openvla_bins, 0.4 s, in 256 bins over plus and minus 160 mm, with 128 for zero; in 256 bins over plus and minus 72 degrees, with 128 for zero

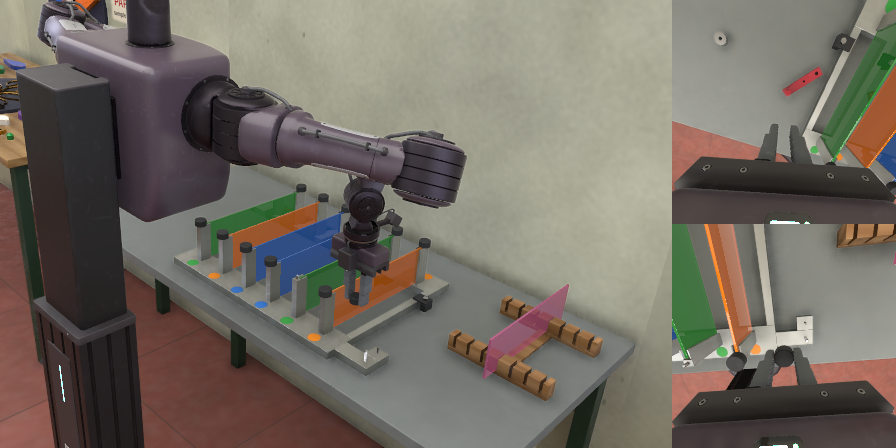R 41 141 1437, -5 90 44, 72 34 -60, 26. L -365 -130 1847, -6 90 44, 87 26 -41, 16. Base. Camera 891, 6 -90 -44

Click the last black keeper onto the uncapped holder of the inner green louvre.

78 94 165 128 128 128 0 128 128 128 128 128 128 37 128 128 128
